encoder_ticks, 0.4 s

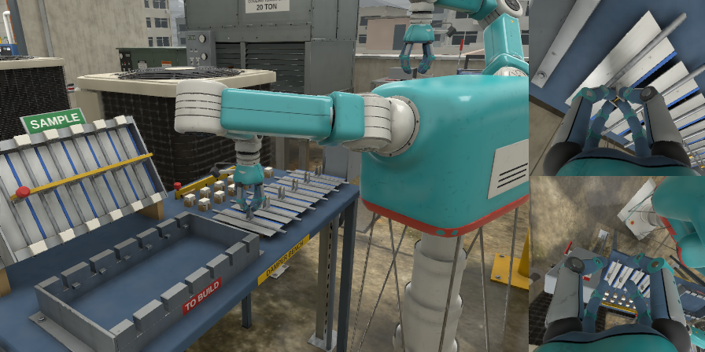R joints 134 74 -81 120 -40 97 166, 270 -197 396, 1 0 -100, 0 100 0, 40, tips 0 -27 123, 26 0 123, 0 26 123, -26 0 123. L joints 71 87 -83 126 -93 70 76, 356 353 59, 0 0 -100, 94 35 0, 13, tips 0 13 122, 11 0 121, 0 -13 122, -11 0 121. Torso joints 441. Base. Camera -448 860 488, 77 -54 -34, -57 -82 -1
3573,2894,1123,3408,1589,3152,3938,40,0,-27,123,26,0,123,0,26,123,-26,0,123,2857,3033,1105,3485,988,2845,2915,13,0,13,122,11,0,121,0,-13,122,-11,0,121,441,0,0,2048

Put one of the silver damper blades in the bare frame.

3573,2895,1123,3408,1590,3152,3938,40,0,-27,123,27,0,123,0,27,123,-27,0,123,2887,3062,1132,3496,1038,2883,2894,0,0,8,120,6,0,119,0,-4,118,-6,0,119,441,0,0,2048
